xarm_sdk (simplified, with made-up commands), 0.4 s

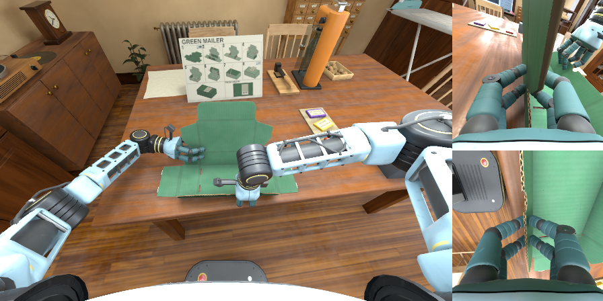R 347 -57 49, 13 0 -99, 99 1 13, 0, tips 19 -5 129, 19 7 129, -19 8 127, -19 -4 127. L 505 92 71, -9 -98 -15, -96 5 27, 0, tips 18 6 130, 19 -7 131, -19 -8 130, -19 6 131. Base. Head 0 52. Camera 126 1 559, 62 0 -78, 0 -100 0
right.set_servo_cartesian([346.8, -56.8, 48.6, 172.7, 0.1, 90.4])
right.set_gripper_position(0)
right.move_thumb(18.5, -4.8, 128.6)
right.move_index(18.6, 7.4, 128.7)
right.move_middle(-18.6, 8.2, 127.5)
right.move_ring(-18.6, -4.3, 127.2)
left.set_servo_cartesian([504.9, 92.4, 71.4, 119.3, -72.0, -33.5])
left.set_gripper_position(0)
left.move_thumb(18.3, 6.2, 130.5)
left.move_index(18.6, -7.4, 130.6)
left.move_middle(-18.6, -8.4, 129.7)
left.move_ring(-18.6, 5.5, 130.6)
base.move(0.0, 0.0, 0.0)
head.move(0.1, 51.7)

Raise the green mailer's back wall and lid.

right.set_servo_cartesian([348.6, -56.8, 40.8, 173.6, 0.0, 90.3])
right.move_thumb(18.8, 19.2, 112.7)
right.move_index(18.6, -27.6, 101.8)
right.move_middle(-18.6, -22.3, 104.7)
right.move_ring(-18.6, 24.9, 104.2)
left.set_servo_cartesian([512.3, 89.0, 68.4, 111.2, -66.1, -25.5])
left.set_gripper_position(268)
left.move_thumb(18.3, 28.5, 130.6)
left.move_index(18.6, -27.8, 130.6)
left.move_middle(-18.6, -31.1, 130.0)
left.move_ring(-18.6, 27.6, 130.5)
base.move(0.1, 0.0, 0.0)
